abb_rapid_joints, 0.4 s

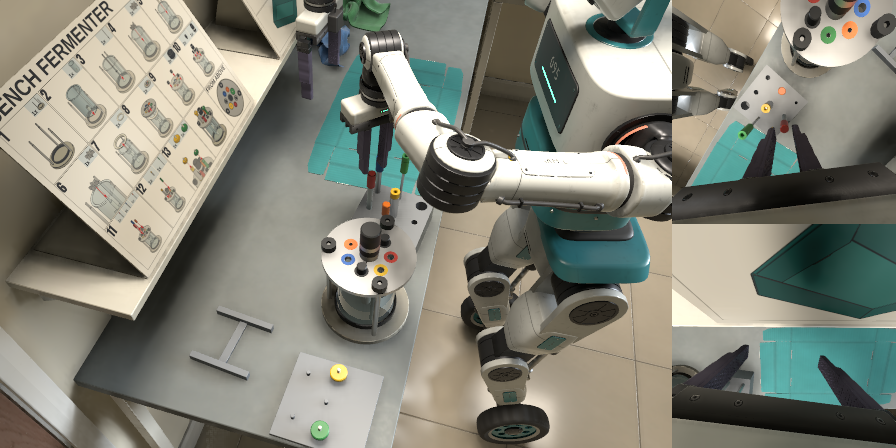R joints 103 37 -97 76 -80 94 -119, 550 -240 232, 0 0 -100, -39 -92 0, 128. L joints 100 11 -95 90 -80 87 15, 438 -7 192, 0 0 -100, 89 46 0, 30. Torso joints 385. Base. Camera 501 791 973, 1 -63 -77, -100 -2 0
T_ROB_R: MoveAbsJ [103.2,36.9,-96.6,75.7,-80.1,93.7,-118.5], vmax, fine, tool0;
T_ROB_R: g_MoveTo 128.0;
T_ROB_L: MoveAbsJ [99.9,11.4,-94.8,89.6,-80.4,87.1,14.7], vmax, fine, tool0;
T_ROB_L: g_MoveTo 30.4;
Set_torso [385.4];
Set_base [0.0,0.0,0.0];

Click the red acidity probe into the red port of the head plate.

T_ROB_L: MoveAbsJ [97.3,11.3,-96.5,89.4,-82.5,84.9,15.0], vmax, fine, tool0;
